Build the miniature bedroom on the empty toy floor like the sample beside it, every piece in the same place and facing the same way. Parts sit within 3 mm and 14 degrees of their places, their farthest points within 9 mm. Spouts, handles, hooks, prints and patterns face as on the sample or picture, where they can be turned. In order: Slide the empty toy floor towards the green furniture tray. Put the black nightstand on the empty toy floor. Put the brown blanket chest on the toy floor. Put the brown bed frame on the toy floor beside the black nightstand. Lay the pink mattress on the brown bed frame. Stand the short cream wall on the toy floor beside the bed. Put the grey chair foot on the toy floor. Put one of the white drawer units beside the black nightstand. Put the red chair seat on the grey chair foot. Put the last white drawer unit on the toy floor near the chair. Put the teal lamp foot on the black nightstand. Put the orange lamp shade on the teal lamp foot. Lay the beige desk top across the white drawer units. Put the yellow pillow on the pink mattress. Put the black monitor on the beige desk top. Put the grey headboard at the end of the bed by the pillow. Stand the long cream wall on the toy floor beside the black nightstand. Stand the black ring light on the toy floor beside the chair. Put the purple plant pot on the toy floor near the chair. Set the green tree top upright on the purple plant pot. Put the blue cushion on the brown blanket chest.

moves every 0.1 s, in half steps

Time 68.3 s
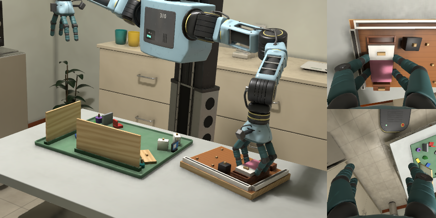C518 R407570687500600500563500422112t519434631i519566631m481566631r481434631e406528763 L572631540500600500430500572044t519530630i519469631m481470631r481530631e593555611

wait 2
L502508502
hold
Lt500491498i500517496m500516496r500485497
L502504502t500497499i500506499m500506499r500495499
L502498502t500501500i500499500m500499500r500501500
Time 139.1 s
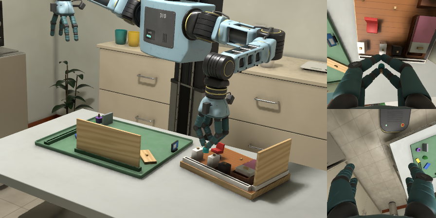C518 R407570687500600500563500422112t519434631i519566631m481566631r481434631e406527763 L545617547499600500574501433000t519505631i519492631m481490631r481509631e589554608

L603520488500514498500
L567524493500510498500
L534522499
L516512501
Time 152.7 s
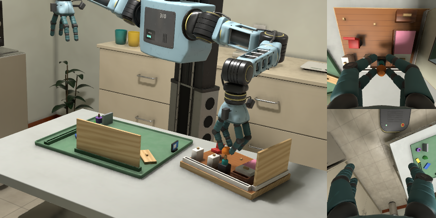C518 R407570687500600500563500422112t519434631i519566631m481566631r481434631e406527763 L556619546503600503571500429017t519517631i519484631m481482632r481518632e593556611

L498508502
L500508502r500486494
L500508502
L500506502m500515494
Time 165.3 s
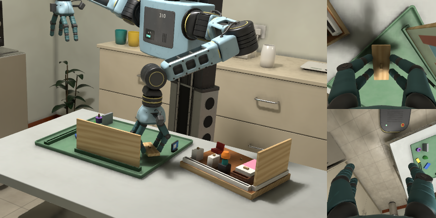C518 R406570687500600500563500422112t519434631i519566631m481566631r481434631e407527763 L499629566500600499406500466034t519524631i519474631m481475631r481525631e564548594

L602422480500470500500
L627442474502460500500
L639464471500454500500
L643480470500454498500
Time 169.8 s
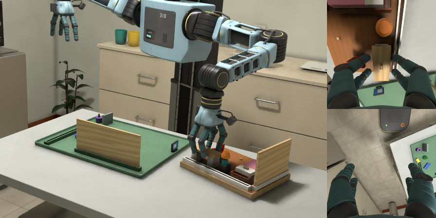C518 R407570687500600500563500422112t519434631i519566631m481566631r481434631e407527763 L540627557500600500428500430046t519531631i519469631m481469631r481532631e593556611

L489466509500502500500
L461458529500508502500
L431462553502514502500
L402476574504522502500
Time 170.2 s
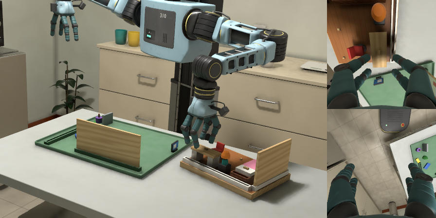C518 R407570687500600500563500422112t519434631i519566631m481566631r481434631e407527763 L533621562499600500425499434046t519531631i519469631m481469631r481532631e592555611

L385488585506526502500
L374496590506530504500
L374498590506534504500
L374498592508536505500
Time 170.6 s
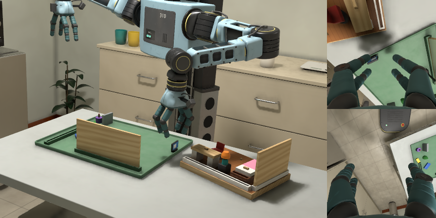C518 R406570687500600500563500422112t519434631i519566631m481566631r481434631e407527763 L512620576498600503414500449046t519531631i519469631m481469631r481532631e585552604

L374498592508538505500e410470448
Re498504498 L374500592508538505500e396466449
L372500592508540505500
L374500592510540505500
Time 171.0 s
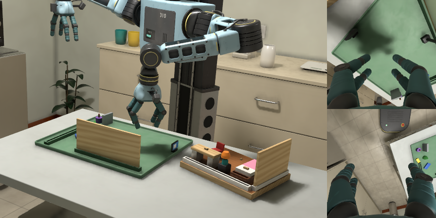C518 R407570687500600500563500422112t519434631i519566631m481566631r481434631e406527763 L491620591498600508405500469046t519531631i519469631m481469631r481532631e568547596

L374498592510540503500
L374498592510540503500
L372498592508538503500e356486494
L372498592508536503500e355494506
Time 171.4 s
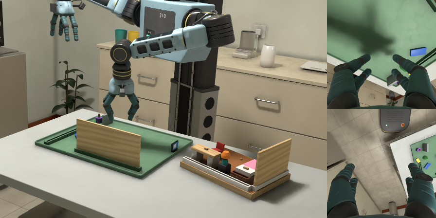C518 R406570687500600500563500422112t519434631i519566631m481566631r481434631e406528763 L469620607500599513400501492046t519531631i519469631m481469631r481532631e545544592

L372500592508536503500e352498520
L372502592508534503500
L374506590508530503500
L387522583506524502500
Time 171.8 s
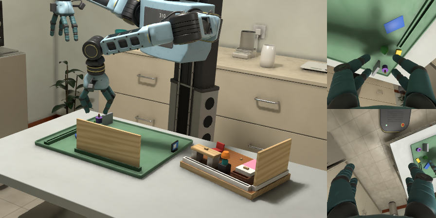C518 R406570687500600500563500422112t519434631i519566631m481566631r481434631e406528763 L450620620503598517400501509046t519531631i519469631m481469631r481532631e521544596

L406540569504518502500
L440550545502512502500
L472548522
L494534505
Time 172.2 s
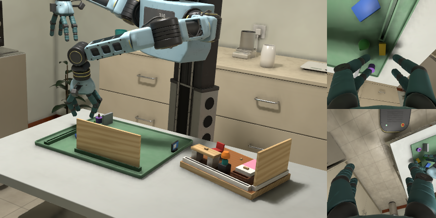C518 R406570688500600500563500422112t519434631i519566631m481566631r481434631e406528763 L437628629505598519402501518046t519531631i519469631m481469631r481532631e506550603

L500520500
hold
L502502500500500502500
L502500500
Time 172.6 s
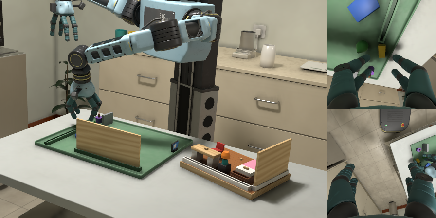C518 R406570687500600500563500422112t519434631i519566631m481566631r481434631e406528763 L437630629504598519402500518046t519531631i519469631m481469631r481532631e506551604

hold
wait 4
L504500498
hold
hold
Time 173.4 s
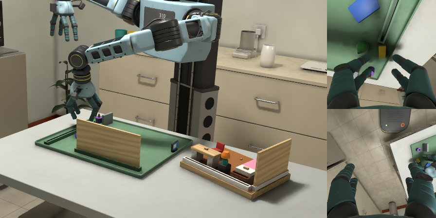C518 R406570687500600500563500422112t519434631i519566631m481566631r481434631e406528763 L437630629503598519402500518046t519531631i519469631m481469631r481532631e506551603

hold
hold
L502502498t500488500i500511501m500511501r500488501
L500504498
L500508498t500498500i500504500m500505500r500495500
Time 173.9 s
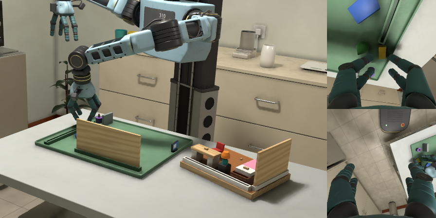C518 R406570687500600500563500422112t519434631i519566631m481566631r481434631e406528763 L437631628503598519402500518029t519521631i519477631m481477632r481523632e506551603

L500508498t500495499i500508498m500508498r500493498
L502510498t500499499i500501499m500502499r500498499
L502510500t500494498i500507498m500507498r500493498
L502510500t500493498i500510497m500510497r500489497
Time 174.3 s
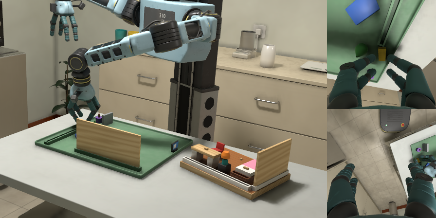C518 R406570687500600500563500422112t519434631i519566631m481566631r481434631e406528763 L437633628504598519402500518022t519519630i519481630m481481630r481518630e506552604

L502510500t500491498i500514496m500514496r500486496
L502510500t500493498
L502510500t500505502i500493503m500493503r500508503
L502510500r500511504
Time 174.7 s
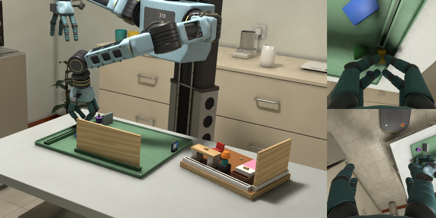C518 R406570687500600500563500422112t519434631i519566631m481566631r481434631e406528763 L437635628504598519402500518011t519515630i519488629m481488629r481512629e506553604

L502510500
L502510500
L502510502
L502510502
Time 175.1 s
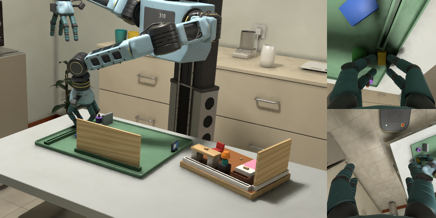C518 R406570687500600500563500422112t519434631i519566631m481566631r481434631e406528763 L437637628504598519402500518022t519519631i519481631m481481631r481519631e505554604

L504510500
L504506500
hold
hold
hold
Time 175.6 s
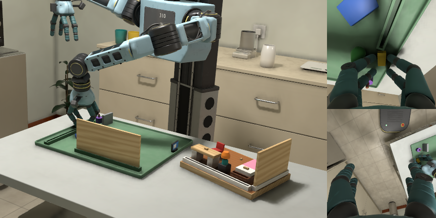C518 R406570688500600500563500422112t519434631i519566631m481566631r481434631e406528763 L437637628503598519402499518023t519519631i519481631m481481631r481519631e505555604

Lt500495500i500505500m500505500r500496501
hold
Lt500495500i500505500m500505500
Lt500500501i500501500m500504500r500495500
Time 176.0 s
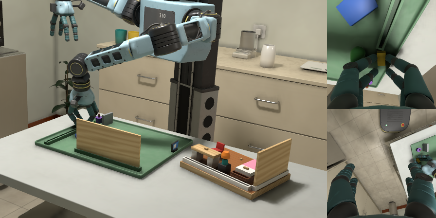C518 R406570688500600500563500422112t519434631i519566631m481566631r481434631e406528763 L437637628503598519402499518016t519515631i519484632m481486631r481518631e505555604

Lt500498499i500504499m500503499r500497499
Lt500495498i500509497m500507497r500492497
Lt500491496i500514495m500511495r500487495
Li500514495
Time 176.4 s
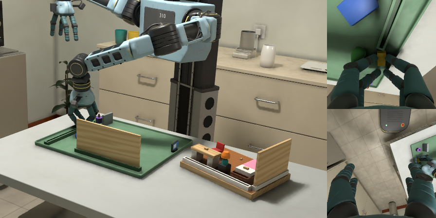C518 R406570688500600500563500422112t519434631i519566631m481566631r481434631e406528763 L437637628503598519402500518013t519515631i519485631m481494628r481509628e505555604

L502502500t500491497m500507497r500492497
L502500500
L502488500
L502472500
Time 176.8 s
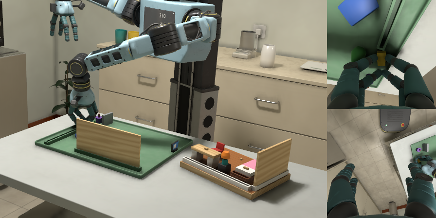C518 R406570687500600500563500422112t519434631i519566631m481566631r481434631e406528763 L437637628504598518402500518013t519514631i519485631m481495628r481508628e505555604

L513442491500498500500t500493498i500512496m500502500r500498500
L532414479500494500500t500496499i500508497m500498501r500502501
L560402459500490500500t500497499i500506498m500497501r500503501e572442460
L585408441502486500500t500495498i500508497m500499500r500501500e598442454
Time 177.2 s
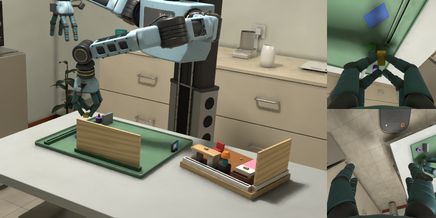C518 R406570688500600500563500422112t519434631i519566631m481566631r481434631e406528763 L441625625502598518401500515014t519515631i519485631m481493628r481509629e512548600

L606426426502482498500t500494498i500509497m500501500r500499500e616454455
L617444417502478498500t500493497i500510496m500503499r500497499
L623460414500476498500t500492497i500512495m500504498r500496498
L626474412500474498500i500513495m500504498r500495498
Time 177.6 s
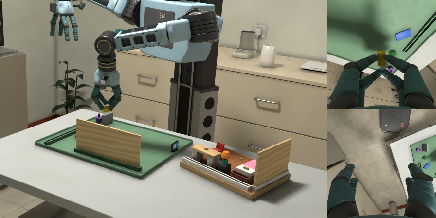C518 R406570687500600500563500422112t519434631i519566631m481566631r481434631e406528763 L462614610499598519400499502013t519514631i519485631m481494628r481508628e533542593

L628484412500474498500t500492497i500514495m500505498
L628492410500472498500m500504498
L628496410500470498500
L628500410500470498500
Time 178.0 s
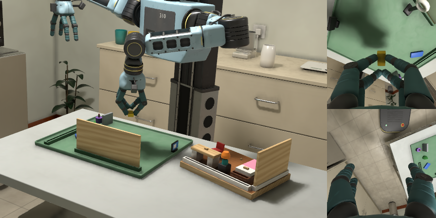C518 R406570687500600500563500422112t519434631i519566631m481566631r481434631e406528763 L483612595496598519401499485013t519514631i519485631m481495628r481508628e557544593

L630500410500470498500
L630500410500468498500
L630500412500468496500
L628500412498468496500
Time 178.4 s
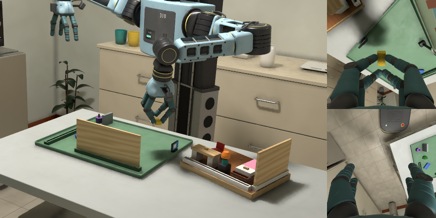C518 R407570687500600500563500422112t519434631i519566631m481566631r481434631e406528763 L504612579493598519406499467013t519514631i519485631m481495628r481508628e576549599

L628500412498468498500
L628502410498468498500
L630500410500470498500
L630500410500470498500
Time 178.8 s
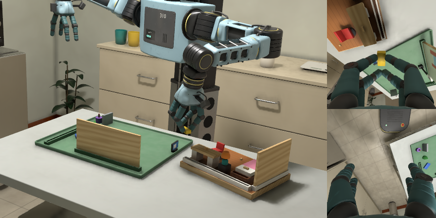C518 R407570687500600500563500422112t519434631i519566631m481566631r481434631e406528763 L526612564490598517413500450013t519514631i519485631m481495628r481508628e587552606

L630500412498472498500e521512518
L628500412498472498500e509510511
L628502412498474498500e498506498
L628504412498476498500e487496489
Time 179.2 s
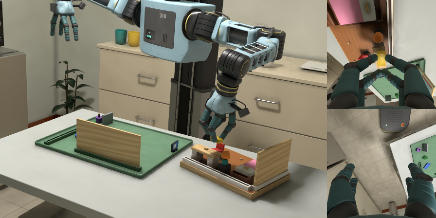C518 R407570687500600500563500422112t519434631i519566631m481566631r481434631e406528763 L544612551487598516421499439013t519514631i519485631m481495628r481508628e590554608

L621516418498480498500e476492480
L606534428498484498500
L579546448498488498500
L547550470
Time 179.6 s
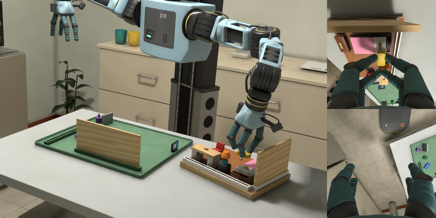C518 R407570687500600500563500422112t519434631i519566631m481566631r481434631e406528763 L563618537485598515428500430013t519514631i519485631m481495628r481508628e585552604

L521540488
L506526498
L502512502
Lt500495498i500510496m500500501r500499500
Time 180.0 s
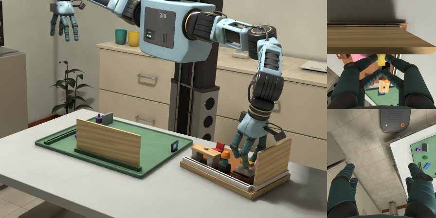C518 R407570687500600500563500422112t519434631i519566631m481566631r481434631e406528763 L565623536486598514429500430013t519514631i519485631m481495628r481508628e582552603

Lt500497499i500507497m500497501r500503501
hold
Li500506498
hold
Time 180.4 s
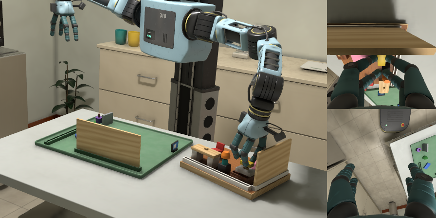C518 R407570687500600500563500422112t519434631i519566631m481566631r481434631e406528763 L565623536486598514429500430014t519515631i519485631m481492629r481510629e582552603

hold
hold
L500496504
L498496506
hold
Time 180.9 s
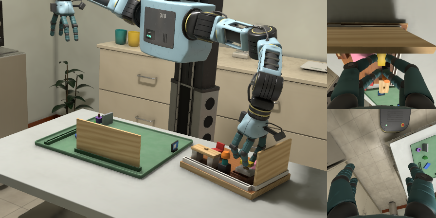C518 R407570687500600500563500422112t519434631i519566631m481566631r481434631e406528763 L565623536486598514429500430014t519515631i519485631m481492629r481510629e583552603

L500498504
hold
hold
L502500506
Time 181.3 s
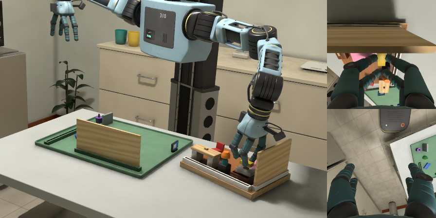C518 R407570687500600500563500422112t519434631i519566631m481566631r481434631e406528763 L565623536486598514429500430014t519515631i519485631m481492629r481510629e583552603

L501502508
L502504506
L502506504
L500506504
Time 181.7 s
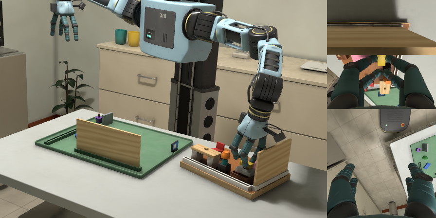C518 R407570687500600500563500422112t519434631i519566631m481566631r481434631e406528763 L565624537486598514429500430014t519515631i519485631m481492629r481510629e583552603

L500506504
L500506504
L502506502
L500504502
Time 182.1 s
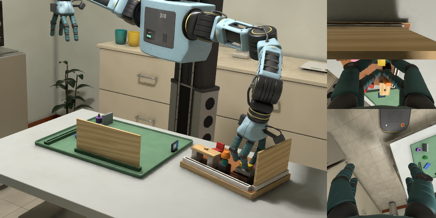C518 R407570687500600500563500422112t519434631i519566631m481566631r481434631e406528763 L565625537486598514429500430014t519515631i519485631m481492629r481510629e583552603

hold
hold
hold
L502506504t500495499i500508497m500501500r500499500
L502512504t500494498i500510496m500502499r500498499
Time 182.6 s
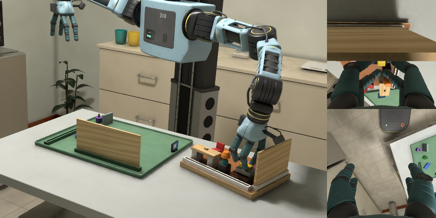C518 R407570687500600500563500422112t519434631i519566631m481566631r481434631e406528763 L565626537486598514429500430014t519515631i519485631m481492629r481510629e582552603

Lt500493498i500511496m500504499r500496499
Lt500492497i500511496m500504498r500496498
L500506502t500491497i500512496m500505498r500495498
Li500513496
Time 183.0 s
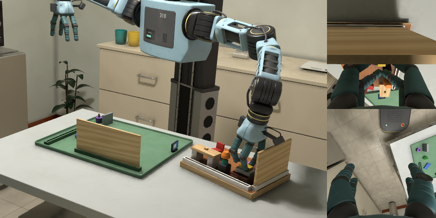C518 R406570687500600500563500422112t519434631i519566631m481566631r481434631e406528763 L565627537487598513429500430013t519515631i519486630m481494628r481508628e582552602

hold
Lt500493498i500510497m500503499r500497499
L502502502t500498499i500503499m500501499r500499499
L502500502t500501500i500499500m500499500r500501500
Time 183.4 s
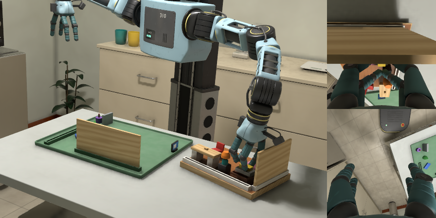C518 R406570687500600500563500422112t519434631i519566631m481566631r481434631e406528763 L565627537487598513429500430014t519515631i519485630m481495628r481508628e582552602

L502498504t500503500i500497500m500497500r500503500
L502494504t500504500i500495500m500495500r500505500
L502478504r500504500
L498460506500502500500
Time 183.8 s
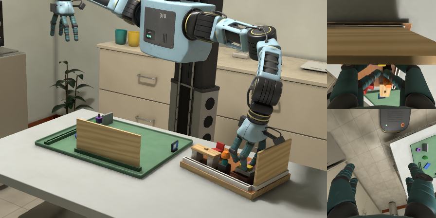C518 R407570687500600500563500422112t519434631i519566631m481566631r481434631e406528763 L565627537487598514429500430020t519518631i519482630m481491628r481511628e583552603

L482440521498510500500i500499501m500493502r500504502
L464434541498522498500m500492502r500505502
L440442569494542496500m500492502r500506502
L422458592493560493500m500495502
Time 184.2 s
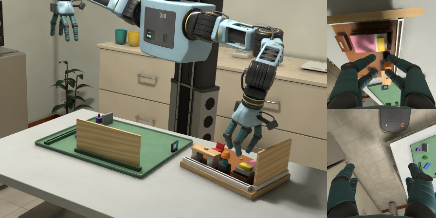C518 R407570687500600500563500422112t519434631i519566631m481566631r481434631e406528763 L561617540488598514424500435023t519520631i519480631m481484629r481516630e589553607

L409478609491576493500m500497501r500503501
L402490614490586495500m500498501r500502501e528510528
L400498618490592497500e518510520
L400504618490594499500e509508511
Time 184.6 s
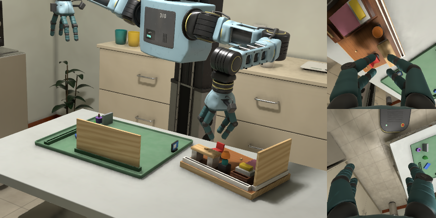C518 R407570687500600500563500422112t519434631i519566631m481566631r481434631e406528763 L546614558498599510403501474023t519520631i519480631m481481631r481519631e595555613

L402514616490592501500e502502502
L402526614490586503500i500499500e495496494
L411544607492576505500e487496487
L422558596494562505500
